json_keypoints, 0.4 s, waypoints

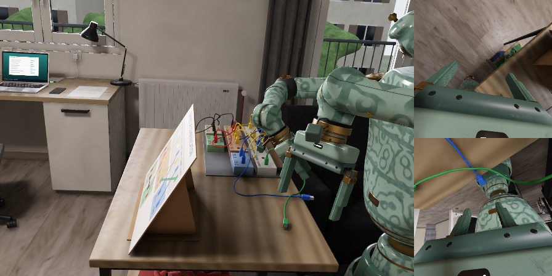R 361 -60 99, -61 27 -74, -40 -91 0, 56. L 503 344 237, 20 15 -97, 57 -82 -1, 110. Base. Camera 747 932 582, -7 -93 -36, -100 5 6
{"right": {"points": [434.0, -93.0, 188.1, 376.0, -25.6, 99.1, 345.4, -94.9, 98.8]}, "left": {"points": [479.0, 325.2, 352.9, 540.5, 290.5, 236.1, 465.9, 396.9, 237.6]}, "base": [0.0, 0.0, 0.000]}

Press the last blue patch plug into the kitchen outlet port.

{"right": {"points": [443.8, -73.7, 137.0, 356.3, -24.9, 60.8, 347.5, -100.2, 60.4]}, "left": {"points": [479.1, 325.3, 352.9, 540.6, 290.5, 236.1, 466.0, 397.0, 237.5]}, "base": [-0.1, 0.0, 0.000]}
